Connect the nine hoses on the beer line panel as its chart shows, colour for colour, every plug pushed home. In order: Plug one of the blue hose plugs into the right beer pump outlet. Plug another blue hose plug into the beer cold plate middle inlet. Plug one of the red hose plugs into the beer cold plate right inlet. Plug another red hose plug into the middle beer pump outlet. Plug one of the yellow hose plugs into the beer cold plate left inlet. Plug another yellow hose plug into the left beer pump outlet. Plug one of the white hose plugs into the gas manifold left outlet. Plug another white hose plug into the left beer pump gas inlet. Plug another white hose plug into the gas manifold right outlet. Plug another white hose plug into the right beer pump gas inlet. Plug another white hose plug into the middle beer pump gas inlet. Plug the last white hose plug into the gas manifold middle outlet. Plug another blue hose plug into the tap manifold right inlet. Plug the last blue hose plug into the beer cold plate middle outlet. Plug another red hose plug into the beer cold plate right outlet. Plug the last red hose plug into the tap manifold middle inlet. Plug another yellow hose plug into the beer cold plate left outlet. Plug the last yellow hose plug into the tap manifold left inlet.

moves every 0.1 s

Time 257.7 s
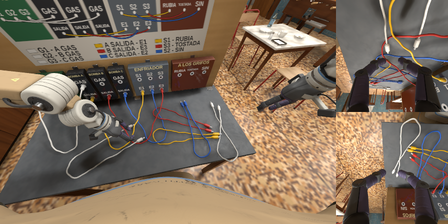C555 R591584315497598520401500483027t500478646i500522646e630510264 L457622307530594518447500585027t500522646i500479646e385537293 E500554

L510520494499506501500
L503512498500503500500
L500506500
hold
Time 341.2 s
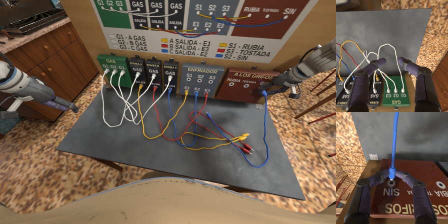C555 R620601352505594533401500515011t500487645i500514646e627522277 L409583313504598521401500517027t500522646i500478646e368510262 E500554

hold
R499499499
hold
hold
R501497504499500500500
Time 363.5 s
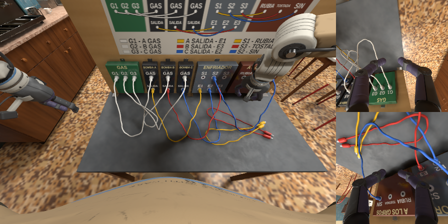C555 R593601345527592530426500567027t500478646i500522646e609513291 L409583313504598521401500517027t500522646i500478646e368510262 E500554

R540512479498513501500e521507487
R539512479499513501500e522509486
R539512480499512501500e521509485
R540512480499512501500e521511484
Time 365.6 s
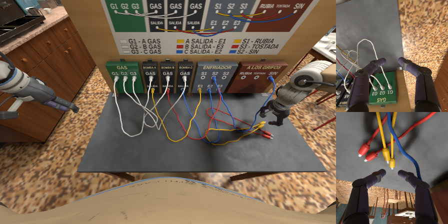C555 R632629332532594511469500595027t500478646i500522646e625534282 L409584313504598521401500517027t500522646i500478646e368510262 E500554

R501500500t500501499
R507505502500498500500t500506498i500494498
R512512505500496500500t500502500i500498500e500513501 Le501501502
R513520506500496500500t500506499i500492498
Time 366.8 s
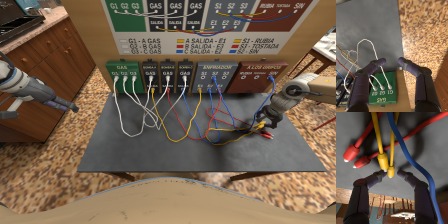C555 R634640334533594513463500593023t500480646i500520646e624542283 L409583313504598521401500517027t500522646i500478646e368510262 E500554

R492500496
R496500497
hold
R498500498
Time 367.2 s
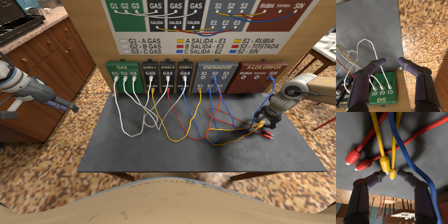C555 R632640333533594513463500593023t500480646i500520646e624542283 L409583313504598521401500517027t500522646i500478646e368510262 E500554

hold
Rt500499500
Ri500500501
Rt500504500i500496500
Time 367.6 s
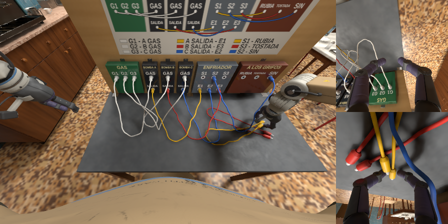C555 R632640333532594513463500593023t500480646i500519647e624542283 L409583313504598521401500517027t500522646i500478646e368510262 E500554

R501501499i500495500
R502501499t500505500i500495500
R502502500t500502500i500500501
Rt500511496i500484494
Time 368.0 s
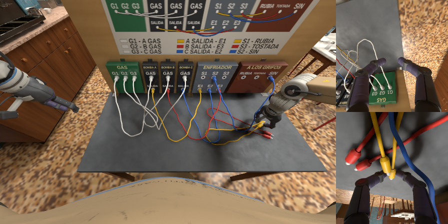C555 R633640333532594513463500593015t500484646i500516646e624542283 L409583313504598521401500517027t500522646i500478646e368510262 E500554

Rt500522490i500469484
Rt500529484i500459473
hold
hold
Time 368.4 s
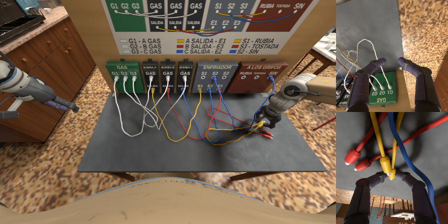C555 R633640333533594513463500593010t500487645i500513645e624542284 L409583313504598521401500517027t500522646i500478646e368510262 E500554

Ri500461474
hold
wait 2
R500495498500502501500
R500489495500504501500
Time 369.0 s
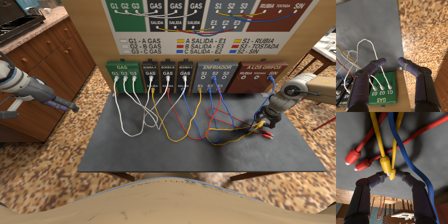C555 R633639333532594512464500593010t500487645i500513645e624542283 L409583313504598521401500517027t500522646i500478646e368510262 E500554

R500482488500508501500t500525486i500464477
R500479481500512501500t500520490i500471484
R500483473500515501500t500514494i500479490
R499490467500515501500t500517493i500475488
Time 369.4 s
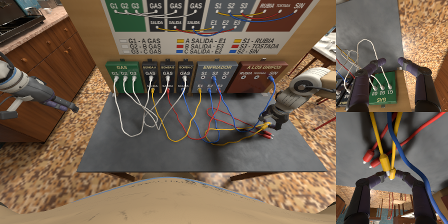C555 R633633327532594509476499597010t500486645i500513646e628538279 L409583313504598521401500517027t500522646i500478646e368510262 E500554

R498495464499516501500t500520490i500471484
R497497463499516501500t500523488i500467481
R495498463499515501500t500525486i500464477e508497489
R493499464500515501500t500524487i500465479
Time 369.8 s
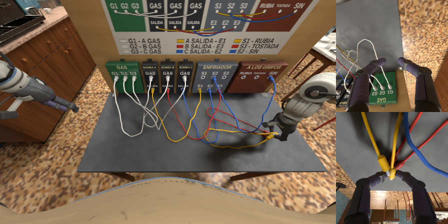C555 R631631310532595500502499600010t500486645i500513646e632538272 L409583313504598521401500517027t500522646i500478646e368510262 E500554

R492501465500515501500t500521489i500469482
R492503465499514501500t500518491i500472485
R492506472499511501500t500519490i500471484
R494508478500509501500t500514494i500478490
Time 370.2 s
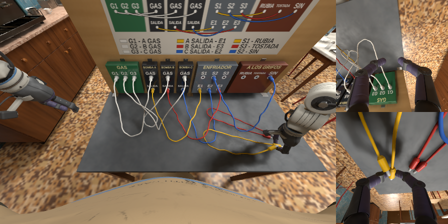C555 R628633297530595494521499598010t500486645i500513646e635539267 L409583313504598521401500517027t500522646i500478646e368510262 E500554

R496509487500506501500t500512495i500481491
R498507492
R499504497499501500500
hold
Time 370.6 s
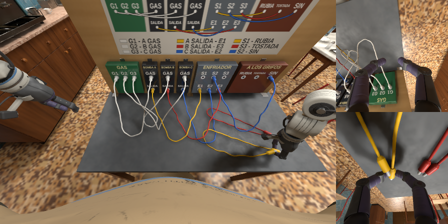C555 R627637293529595492527500596011t500486645i500513646e635541267 L409583313504598521401500517027t500522646i500478646e368510262 E500554

hold
hold
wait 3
R499498500
hold
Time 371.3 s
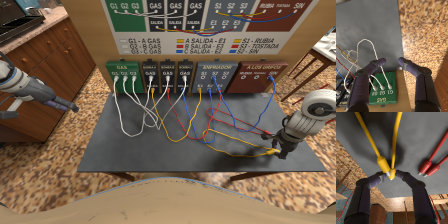C555 R627637293529595492527500596011t500486645i500513646e635541267 L409583313504598521401500517027t500522646i500478646e368510262 E500554

hold
hold
R499503499
R499506499
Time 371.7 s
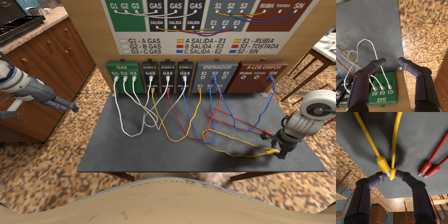C555 R627638293529595492527500596011t500486645i500513646e635541267 L409583313504598521401500517027t500522646i500478646e368510262 E500554

R500506499
R500504499501500500500
hold
hold
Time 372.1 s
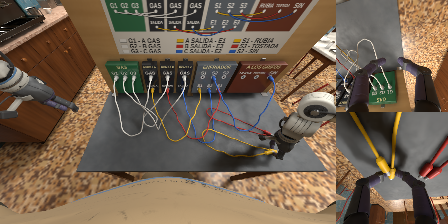C555 R627640293529595492527500596011t500486645i500513646e635542268 L409583313504598521401500517027t500522646i500478646e368510262 E500554

hold
Rt500510496i500485494
R500499499499500500500t500503499i500495498
Rt500499500i500501500
R501499498t500497500i500503500
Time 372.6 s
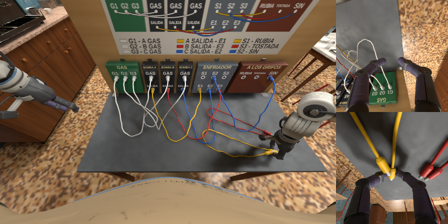C555 R627640293529595491527501596013t500485646i500515646e635542268 L409583313504598521401500517027t500522646i500478646e368510262 E500554

R504499498t500495500i500505500
R506498497t500494500i500506500
R509498496t500494500i500507500
R510497496i500504500
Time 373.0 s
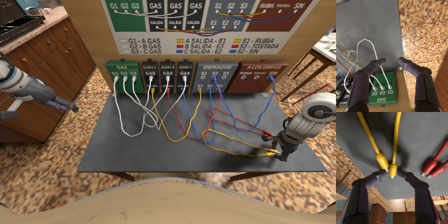C555 R630639292529595491527501596027t500478646i500521646e636542266 L409583313504598521401500517027t500522646i500478646e368510262 E500554

R508497497t500499500i500501500
R506498498
hold
R501498499i500500501
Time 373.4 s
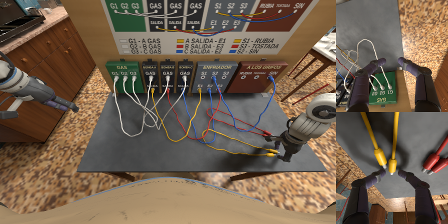C555 R632639292529595491527501596028t500477646i500522646e637542264 L409583313504598521401500517027t500522646i500478646e368510262 E500554

hold
hold
R500499498
hold
R500497499
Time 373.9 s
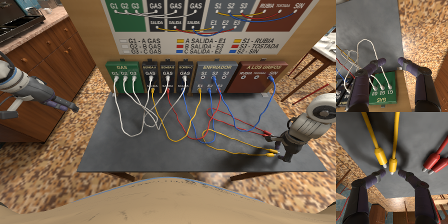C555 R632639292529595491527500596028t500477646i500522647e637542263 L409583313504598521401500517027t500522646i500478646e368510262 E500554

R500489501
R501480504
R504474514500500499500
R507471526500501499500e492483517 Le500500501
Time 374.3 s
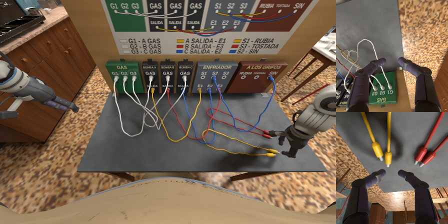C555 R634631296530595492527500596028t500477646i500522647e637539263 L409583313504598521401500517027t500522646i500478646e368510262 E500554

R510475537500502498500e486482528
R507480542e480484535
R493484537499501498500e477484536
R479486528500501498500e475486534
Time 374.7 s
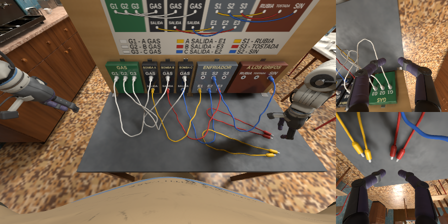C555 R633623312531594490529500596028t500477646i500522647e630532275 L409583313504598521401500517027t500522646i500478646e368510262 E500554

R476499515500501498500e479494527
R482513503500501499500e486504518
R492516498e492506510
R499512498e496506505
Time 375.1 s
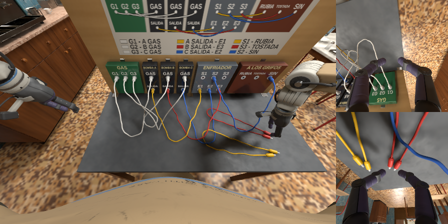C555 R628628314533594489530500595028t500477646i500522647e624531283 L409584313504598521401500517027t500522646i500478646e368510262 E500554

R501505498
R500501499
hold
hold
hold
